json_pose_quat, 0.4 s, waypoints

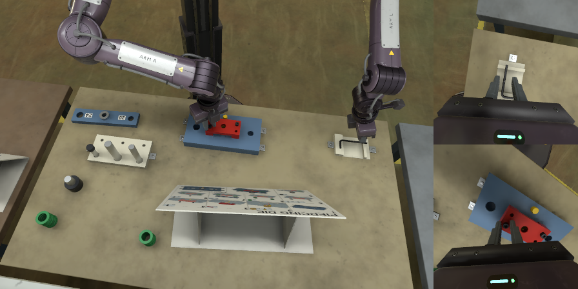R 392 -106 74, 0 0 -100, -18 98 0, 18. L 575 363 70, 11 32 -94, 94 -34 0, 26. Base. Camera 888 -227 902, -45 13 -89, 29 96 -1
{"right": {"position": [0.392, -0.106, 0.074], "rotation": [0.002, 0.093, -0.996, 0.001], "gripper": 0.018}, "left": {"position": [0.575, 0.363, 0.070], "rotation": [0.100, -0.808, -0.564, -0.141], "gripper": 0.026}, "base": [0.000, 0.000, 0.000]}

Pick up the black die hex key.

{"right": {"position": [0.391, -0.105, 0.074], "gripper": 0.039}, "left": {"position": [0.575, 0.363, 0.069]}}
